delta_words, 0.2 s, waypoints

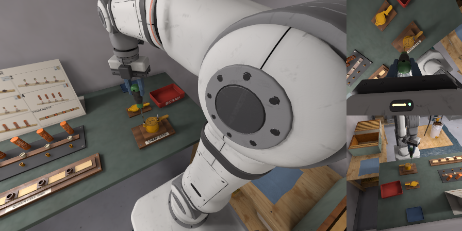R -133 295 393, 0 100 0, 99 0 -17, 31. Camera 562, 0 73 68, 100 0 0

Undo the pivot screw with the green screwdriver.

R left 1 down 2 tipnear 1 ccw 30 close 31
